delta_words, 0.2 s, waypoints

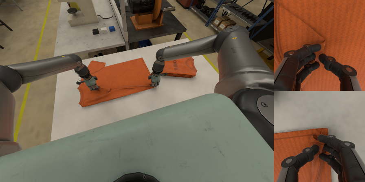R 145 703 422, 0 100 1, 29 1 -96, 6, tips 0 -9 142, 23 6 145, 0 14 147, -23 5 145. L -359 703 387, 0 100 1, -29 -1 96, 6, tips 0 8 142, 23 -6 144, 0 -16 146, -23 -5 145. Base. Camera 741, 0 90 44, 100 0 0

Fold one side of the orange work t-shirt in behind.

R left 2 away 4 tipaway 0 open 35t500479502i500518502m500513499r500518502 L left 1 down 1 away 4 tipaway 0 open 35t500524503i500482502m500489500r500482502 B500500500
